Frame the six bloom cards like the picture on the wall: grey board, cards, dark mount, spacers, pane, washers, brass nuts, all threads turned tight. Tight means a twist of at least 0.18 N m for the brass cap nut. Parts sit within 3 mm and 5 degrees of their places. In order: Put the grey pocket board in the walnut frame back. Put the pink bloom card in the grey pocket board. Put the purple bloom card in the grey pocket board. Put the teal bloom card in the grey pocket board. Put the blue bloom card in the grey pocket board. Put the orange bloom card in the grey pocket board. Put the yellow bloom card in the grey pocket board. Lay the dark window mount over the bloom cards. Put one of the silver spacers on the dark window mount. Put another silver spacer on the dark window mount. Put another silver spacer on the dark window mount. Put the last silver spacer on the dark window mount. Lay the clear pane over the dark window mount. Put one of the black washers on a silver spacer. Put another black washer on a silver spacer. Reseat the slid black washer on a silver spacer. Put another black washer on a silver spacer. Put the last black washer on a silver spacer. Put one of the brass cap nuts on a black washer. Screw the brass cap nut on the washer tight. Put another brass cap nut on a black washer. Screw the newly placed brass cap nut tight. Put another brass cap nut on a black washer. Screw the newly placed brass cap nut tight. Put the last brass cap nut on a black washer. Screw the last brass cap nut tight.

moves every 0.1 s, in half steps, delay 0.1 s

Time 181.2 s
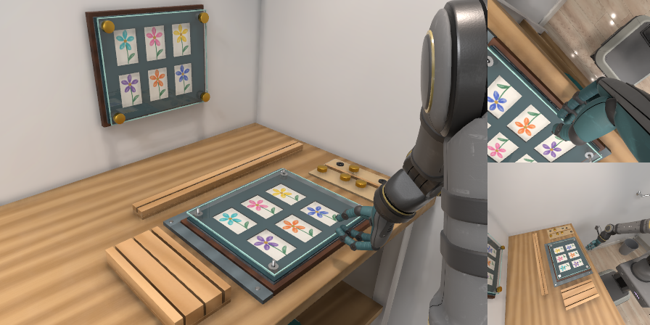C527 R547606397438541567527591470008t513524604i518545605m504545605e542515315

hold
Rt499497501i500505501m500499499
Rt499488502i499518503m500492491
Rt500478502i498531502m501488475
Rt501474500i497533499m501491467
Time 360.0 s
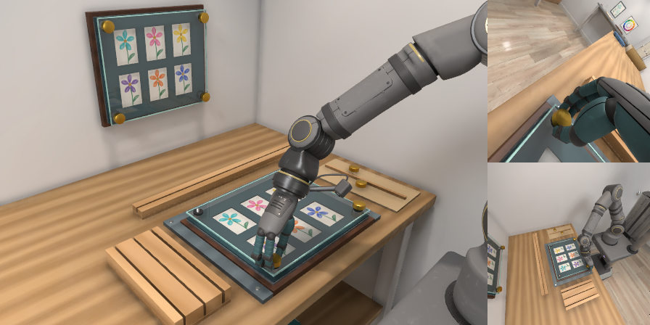C527 R515614385499600499427499431019t511522604i520555605m505554604e592519389

R506502501501598497500
R506502501501556497500
hold
hold
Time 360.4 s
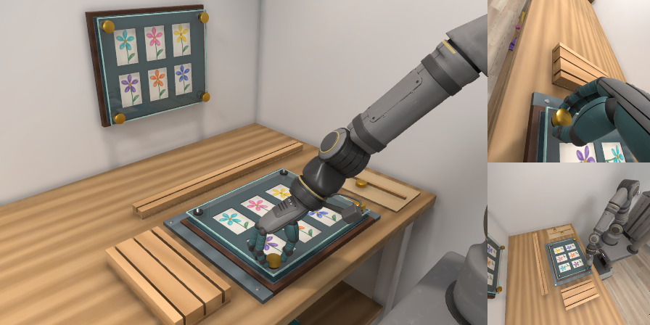C527 R516614385500600500401500485019t511523604i520555605m505555605e594512374

hold
hold
R500498500500458500500t502506499i499497499m500497499
R499498498500416500500t499500500i500499500m500499500
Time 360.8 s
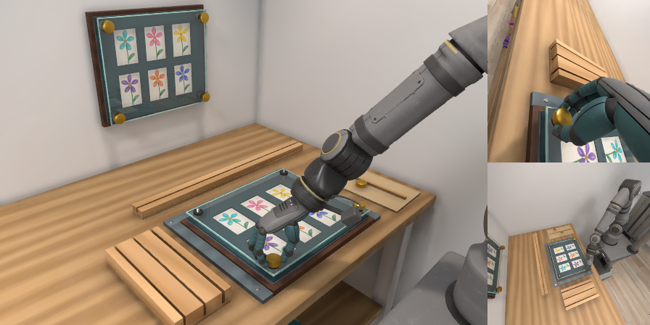C527 R516614385500600500401500488019t512524604i520556605m505555605e594512374

R500498500500384500500t500499500i500501500m500501500
R503500501500374500500t500500499i500502500m500502500
R504502502502370499500t500500499i500503500m500503500
R502502503502368499500
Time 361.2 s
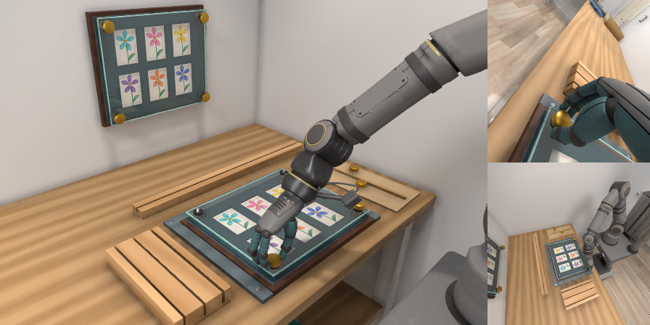C527 R515614384499600499425499433024t512520604i520557605m505556605e591519390

R502502503502368499500t499501500
R502502503502368499500
R502502503502368499500
R501500502502368499500
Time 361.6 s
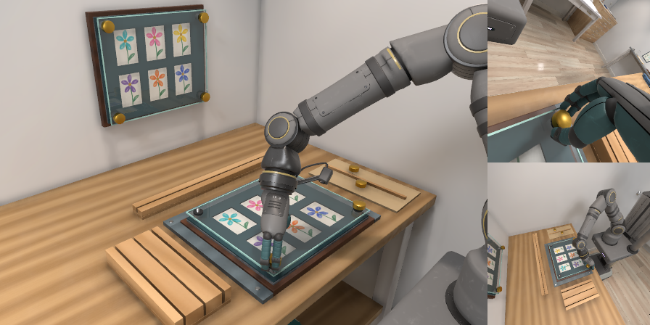C527 R516614384499600500489500401026t512520604i520559605m505558605e581529400

R501500502500368500500
R500500500500368500500
R500498500500368500500
R500498500502368499500
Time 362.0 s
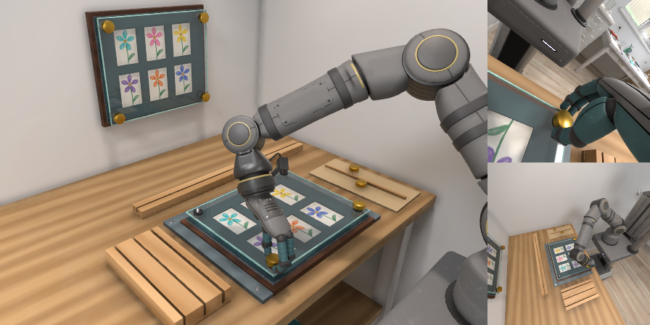C527 R516615384499600500559500419025t512520604i520559605m505558605e568537401

R500498500502368499500
R500498500500374500500
R499496498500408500500
hold
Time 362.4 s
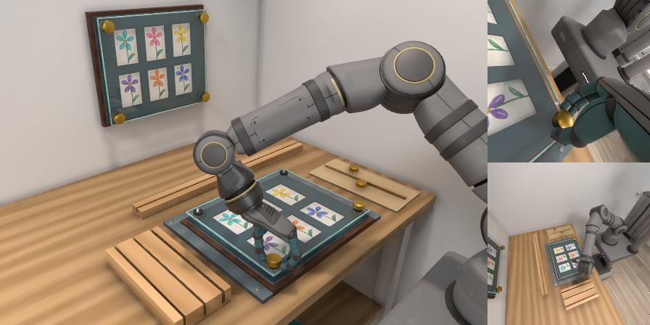C527 R516615385500600500596500471026t512520604i520559605m505558605e562539398

R500498500
hold
hold
hold
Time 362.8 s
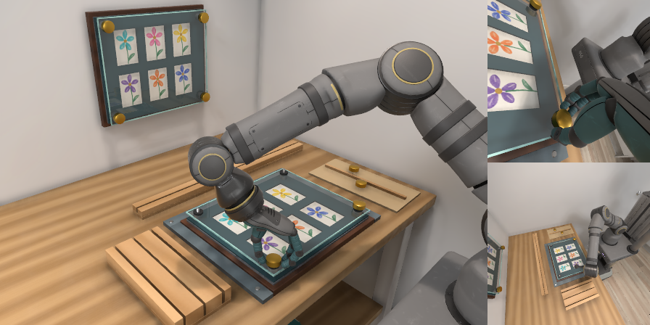C527 R516614384500600500600500493026t512520604i520559605m505558605e561539396

Rt501505500i500495500m500495500
Ri500490500m500491500
Rt501502500i500498500m500499500
Rt502512497i499498499m500498498
Rt503523492i498494497m500493496
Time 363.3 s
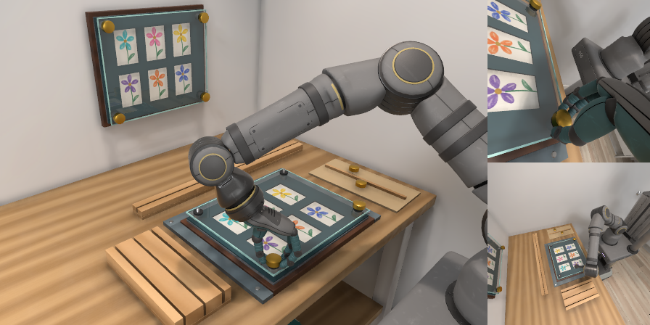C527 R516614384500600500600500492021t512521605i520555606m505555605e561538396

R503500501500504500500t503528489i498490496m499490495
R503498501500518500500
R503498501500536500500t503527489i499488496m499487495
R503498501500548500500
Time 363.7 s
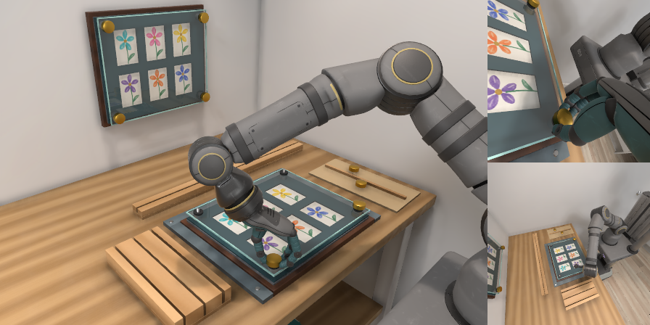C527 R516615384500600500599500485018t513524604i520555605m504555604e561539397

R503498501500554500500t502526489
R503498501500558500500
R503498501500560500500
R503498501500560500500
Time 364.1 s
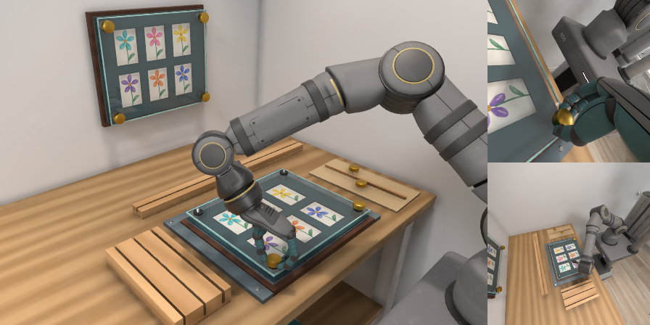C527 R516615384500600500591500459017t511524604i521554605m504554604e563539398

R503498501498560501500
R503498501498560501500
R503498501498560501500
R503498501500558500500
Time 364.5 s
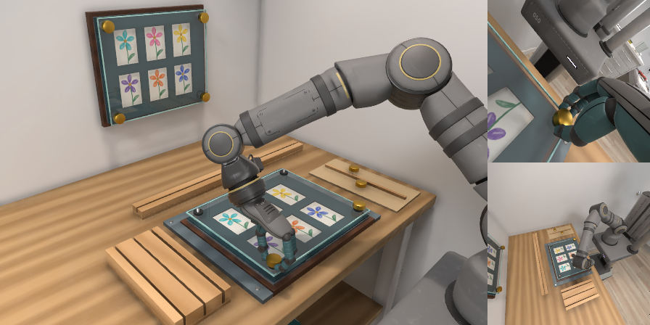C527 R516615385500600500573500432017t510525604i521554605m504554604e566538400

R502498499500558500500t506526490i497488496
R502498499500558500500
R502498499500560500500
R503498501500560500500t505524491i498489497m501489496
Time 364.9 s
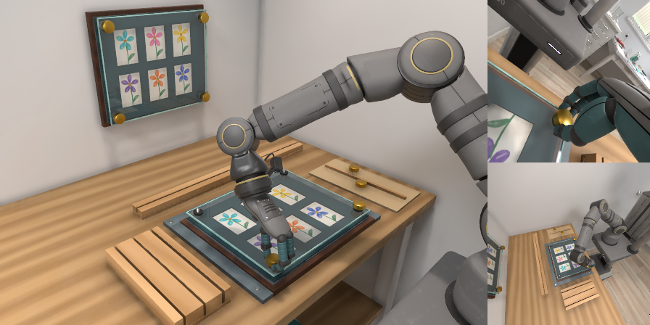C527 R516615384500600500547500412017t511524604i520554605m504554604e571535401

R503498501500560500500t505527489i498488496m501488495
R501498502498558501500
R501498502498556501500t506527489i497488496
R501498502500540500500
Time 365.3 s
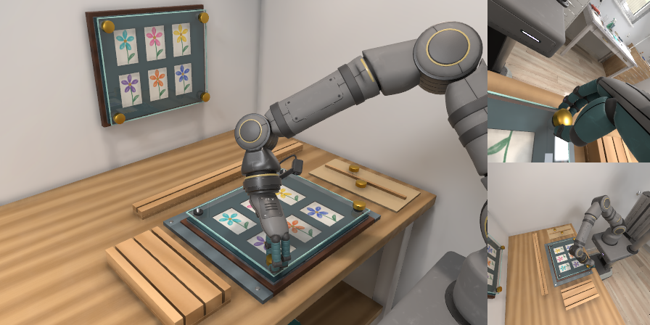C527 R516615384500600500516500401017t510524604i521554605m505555605e577532401

hold
Rt507524491i497489496m499489495
Rt507527489i497488495m499488494
Rt507527489
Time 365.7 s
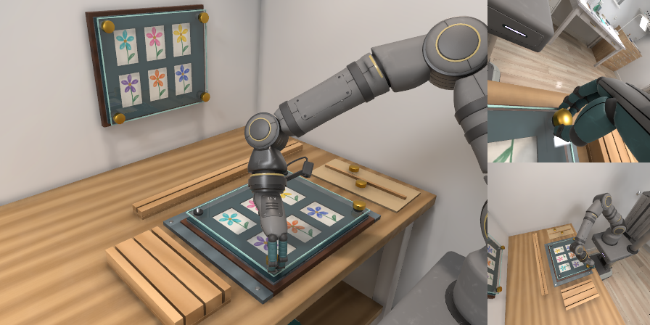C527 R516615385500600500503500400017t511524604i520554605m505555605e579530400

Rm500488495
R500498500500510500500i498487496
R500498500500524500500
R503498501500536500500
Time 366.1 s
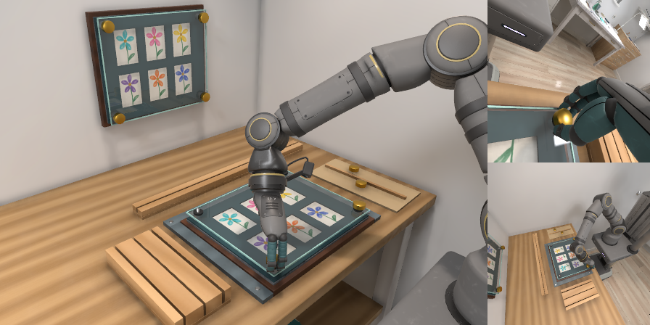C527 R516615385500600500500500400017t511525604i521555605m504554604e580530400

R503498501500544500500
R503498501500546500500
R501498502500548500500
R501498502500540500500
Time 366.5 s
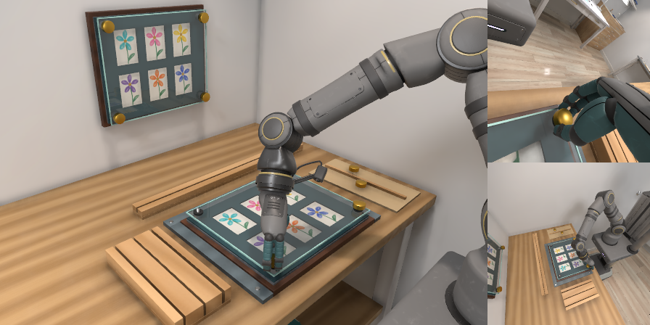C527 R516615385500600500474500403017t511525604i521554605m505555605e584526398

hold
hold
hold
Rt508526489
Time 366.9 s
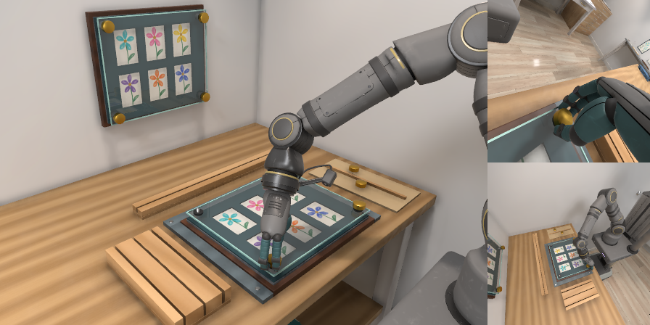C527 R516615385500600500464500407017t511525604i521554605m505555605e586524397

hold
R500498500500504500500
R500498500500516500500
R500498500500530500500
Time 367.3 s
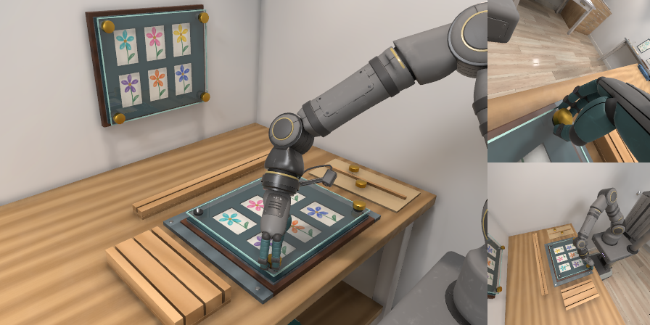C527 R516615385500600500463500407017t511525604i521554605m505555605e586524396

R501498502500542500500
R501498502500546500500t508526489i496486495
R501498502500548500500
R501498502500546500500
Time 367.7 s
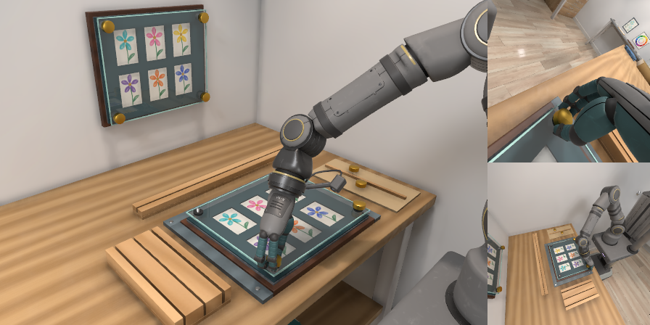C527 R516615385500600500441500419017t512525604i520555605m505555605e590521393

R501498502500534500500
hold
hold
hold
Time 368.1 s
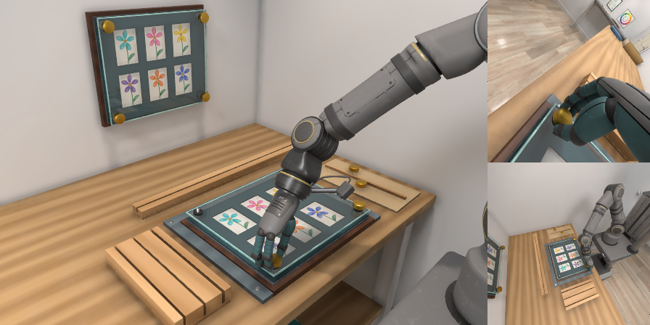C527 R516615385500600500430500429017t512525604i519556605m505554604e591519390

hold
R502498499500514500500
R502498499500530500500
R502498499500542500500
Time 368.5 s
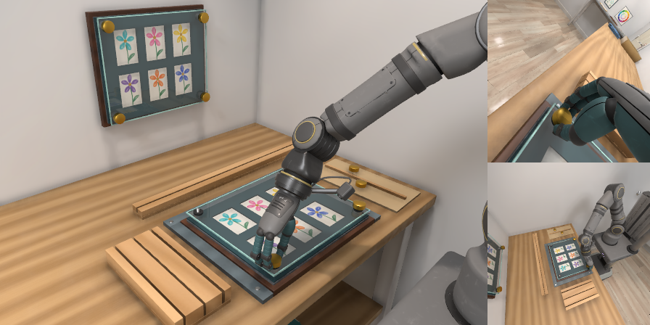C527 R516615385500600500426500433017t512525604i519555605m505553604e592518389

R502498499500546500500
R502498499500546500500
R502498499500546500500
R502498499500534500500
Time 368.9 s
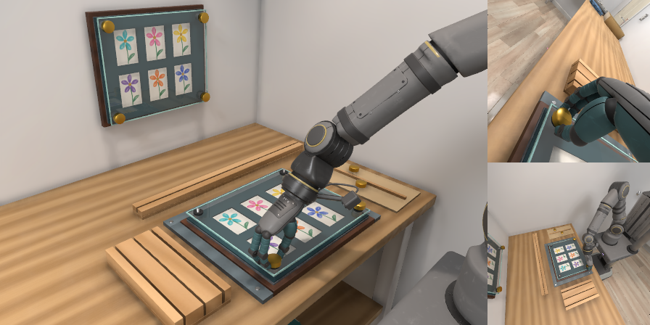C527 R516615385499600500411499454016t509525604i519555605m505553604e594516383

hold
hold
hold
hold
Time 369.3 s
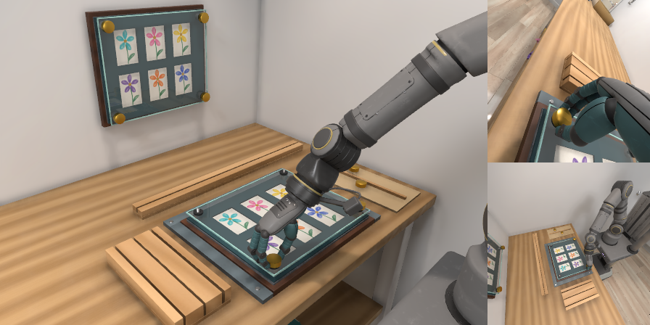C527 R516615385499600500408499461016t509525604i519555605m505554604e594515381

R502496499500512500500t512526489
R502496499500524500500
R502498499500534500500
R502498499499536498500
R502498499499528498500
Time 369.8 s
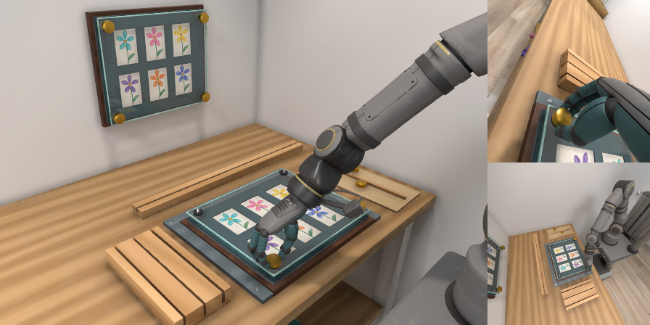C527 R516615385499600500404499473016t509525604i519555605m505553604e595513378

Rt513526489
hold
hold
hold
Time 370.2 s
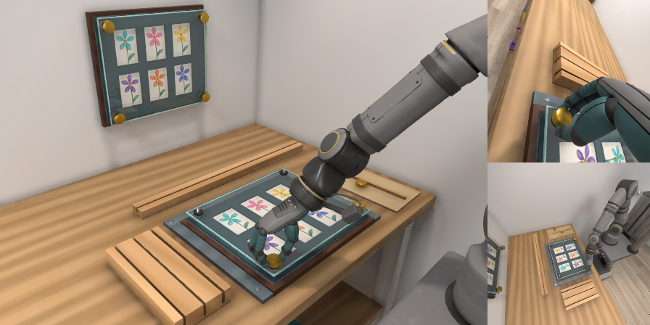C527 R516615385500600500402500482016t509525604i519555605m505554604e595513376

R502498499500512500500
R502498499500520500500
R502498499500520500500t514526489
hold
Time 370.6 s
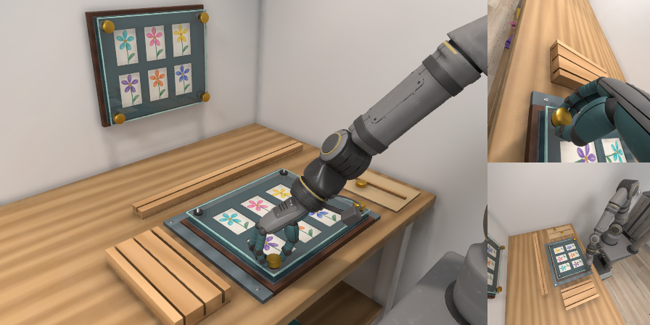C527 R516615385500600500401500489016t509525604i519555605m505554604e595512374

R502498499
hold
hold
hold
R501498502500500500500t515526489
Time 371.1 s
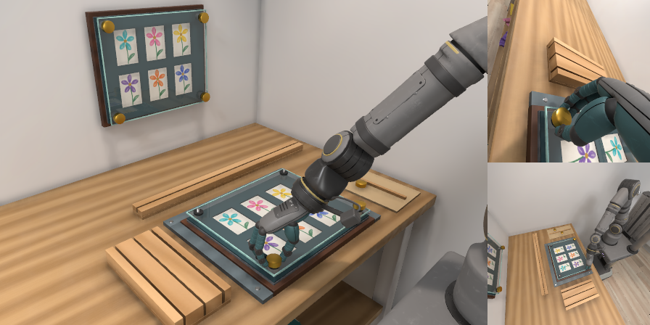C527 R516615385500600500400500492016t509525604i519555605m505554604e595512374

hold
hold
hold
Ri498483494m500492497
hold
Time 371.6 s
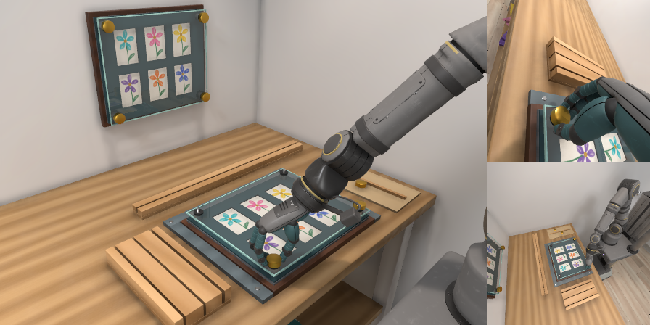C527 R516615386499600500400499491015t512526604i520557605m505551604e595512374

Rt511521492i498486495m500494497
R501498494t504508498i499494499m500498499
R500498493t500499500i499500500m500501500
Rt500499500i499501500m500501500
R499498494500496500500t501498500i499502500m500501500
R499498494500468500500t501498500i500502500m500502500
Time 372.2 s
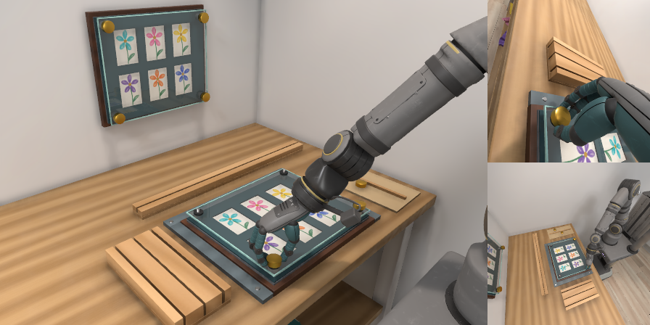C527 R516614385499600500400500492020t510523604i520559606m504554604e595512374

R499498494500434500500t501497500i500504500m500503500
R499498498500406500500t502498500i500502500m500502499
R501500502500394500500t502499499i500499500
R502502503499388498500
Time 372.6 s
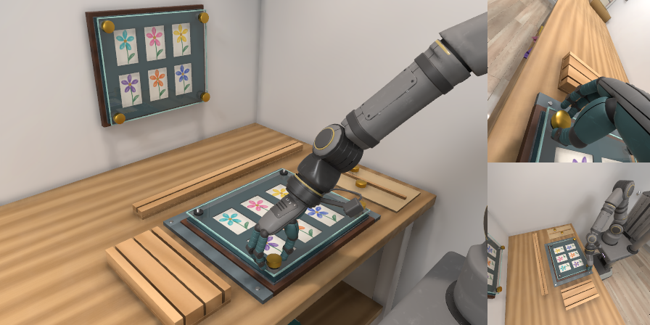C527 R515614384499600500413499451027t512519604i520561606m504556604e594516383

R504502502501392497500
R505502504501420497500t500502500
R504502502502454499500
hold
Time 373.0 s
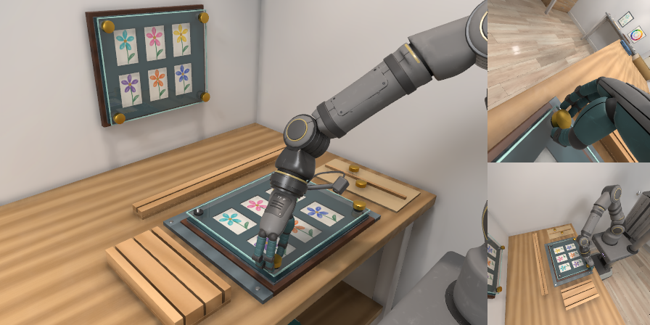C527 R516614384500600500445500417026t512520604i520559606m504557604e590521392

hold
Rt499500500m500499500
hold
Rt501503501i500494500m501498502
Rt501509501m501502502
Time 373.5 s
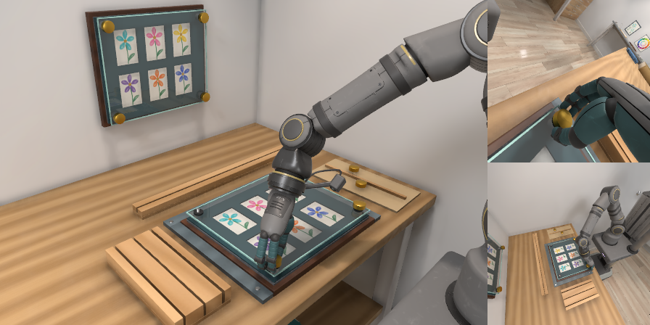C527 R516614384500600500449500414025t512520604i520559606m504557604e589522394

Ri500494500m501503501
Rt501503499i500497499m500498499
Rt502513495i499492497m500492497
R500500500500502500500t503523490i498487495m499487495
R500500500500508500500t504528488i498485494m499487495
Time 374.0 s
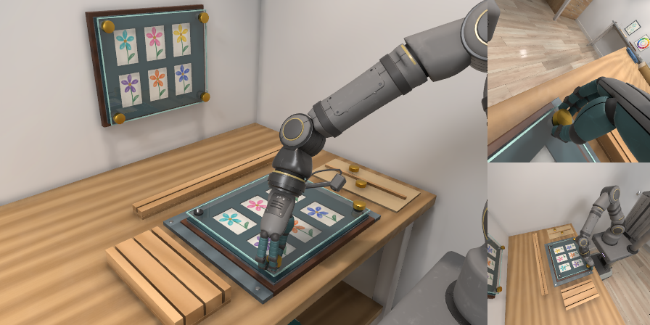C527 R516614384500600500448500414019t512523604i520555605m505555604e589522394

R501498502500520500500t504527489i498486495m499489496
R500498500500532500500i497485495m500489496
R501498502500542500500
R500498500500546500500t506527489
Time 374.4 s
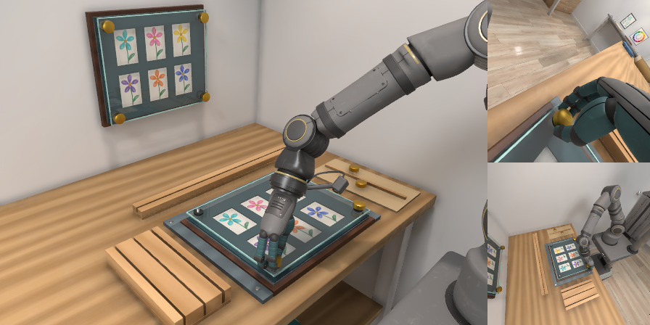C527 R516615384500600500439500421017t509524604i520554605m505555605e590520391

R498498501498546501500
R499498503498540501500t510527489m499488495
R499498503500526500500
hold
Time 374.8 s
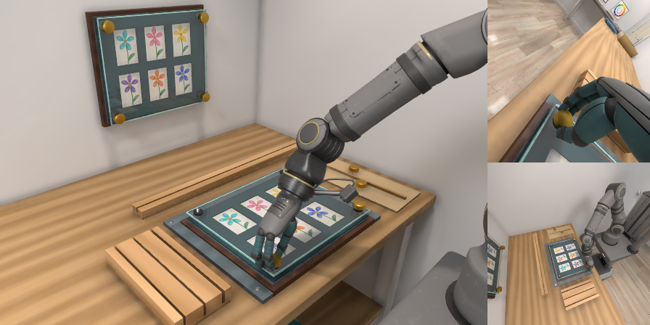C527 R516614384499600499422499437017t506524603i520553605m505555605e593517387

Rt513527489i498487495m499487494
hold
R498498504500502500500
hold
R499498503500512500500
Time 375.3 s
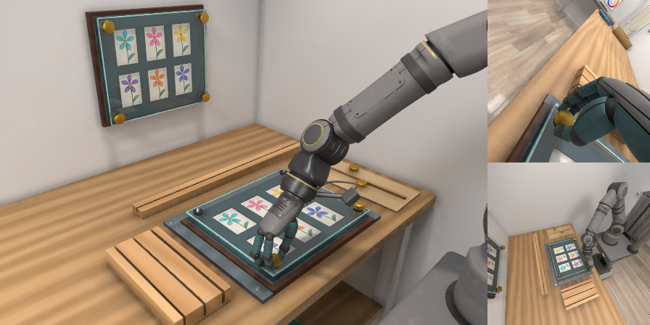C527 R516615384500600500420500440017t510524604i521552605m505556605e593517386

R500498504500524500500
R500498504500534500500
R500498504500538500500
R499498506500530500500
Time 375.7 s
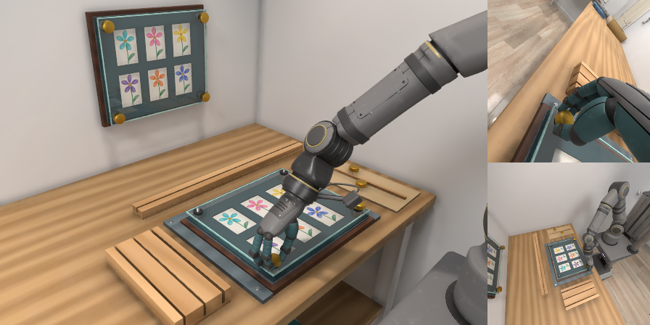C527 R516615384500600500415500448016t512525604i521552605m505556605e593516384

hold
Rt509526489i497489496m500484494
hold
hold
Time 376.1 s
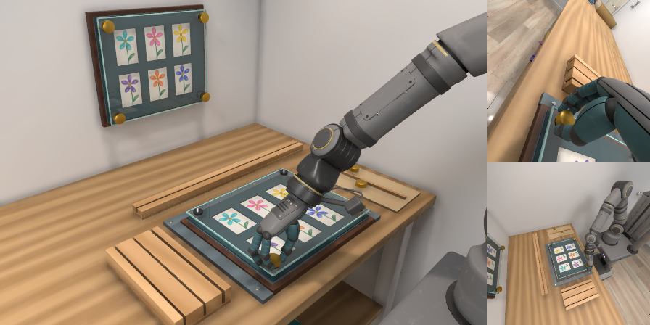C527 R516615384500600499409499459016t511525604i520551605m506557605e594515382

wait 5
R499500503500500500500
hold
hold
hold
R499500503500500500500t510526489i498490496m498483493
hold
hold
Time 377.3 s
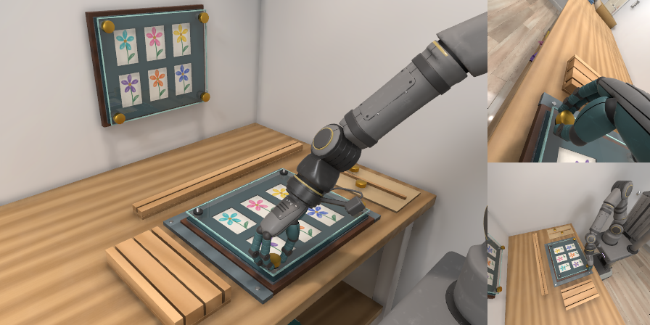C527 R516615384500600499409499458016t513525604i520551604m506557605e594515382

Rt501522491i498490497m499483493
Rt494512494i499491497m500487495
Rt493508497
Ri499490496m499487495
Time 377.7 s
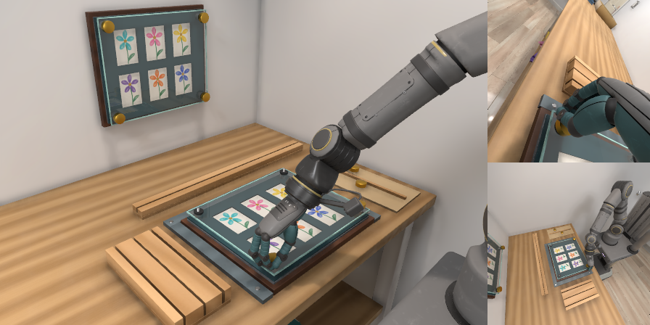C527 R516615383500600499409499458000t522542598i519547604m505552604e594515382

Rt494505497i499492497m499489496
R503498512t494493502i500501500m500496498
R501498513t492480505i501510502m501505500
Rt491475506i501513502m500507501
R500498512503482501500t490472506m500507500
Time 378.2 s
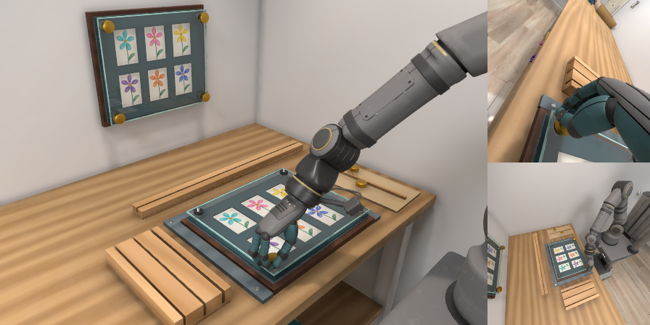C527 R516614383500600499409499459007t523536600i520555606m506556605e594515381

R498500513501448502500t488473504i500505500m500504500
R497500507500414500500t488484501
R499500503500394500500t496499500
R502502503502406499500t501507500i500499499
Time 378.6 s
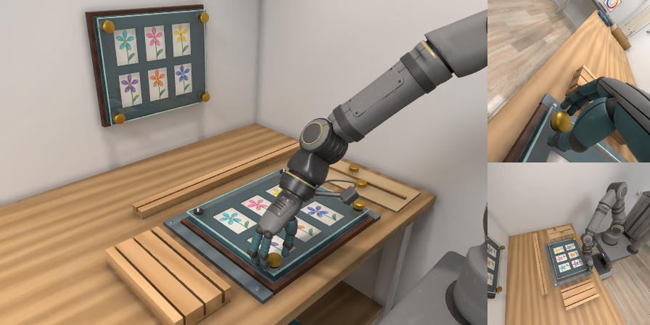C527 R515614384499600500425499434037t510510604i520560606m505560605e593517387

R502502503502440499500i500499500
hold
hold
hold
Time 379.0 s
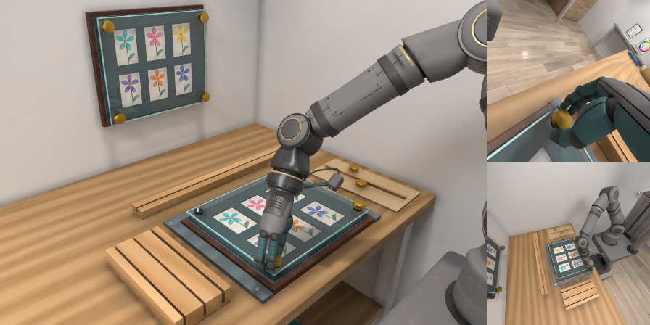C527 R516614385499600500451500413029t512518604i520560605m505560605e588522395

hold
Rt500502500i500496500m500498500
Rt500507500i500491500m500492500
Rt500511500i500494499m500489500
Rt500499500i500494499m500496500
